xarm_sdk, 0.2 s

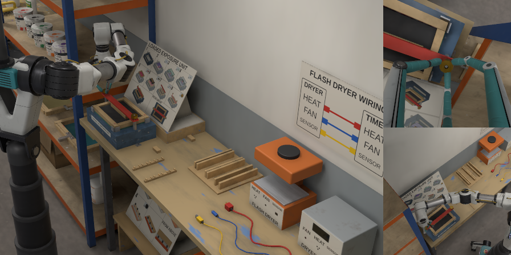R 669 19 143, 0 0 -100, 69 72 0, 24, tips 0 -20 199, 15 8 199, -15 10 199. Base. Camera -1400 -1221 1331, 81 31 -50, 37 -93 1
arm.set_servo_cartesian([669.1, 19.0, 143.2, 179.7, 0.0, 136.3])
arm.set_gripper_position(115)
arm.move_thumb(0.0, -19.5, 198.6)
arm.move_index(15.0, 8.2, 198.5)
arm.move_middle(-15.3, 9.7, 198.8)
base.move(0.0, 0.0, 0.0)

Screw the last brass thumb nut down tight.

arm.set_servo_cartesian([669.2, 18.6, 143.1, 179.8, 0.1, 151.1])
arm.set_gripper_position(123)
arm.move_thumb(0.0, -20.1, 198.6)
arm.move_index(16.0, 9.2, 198.6)
arm.move_middle(-15.6, 9.5, 199.3)
base.move(0.0, -0.1, 0.0)
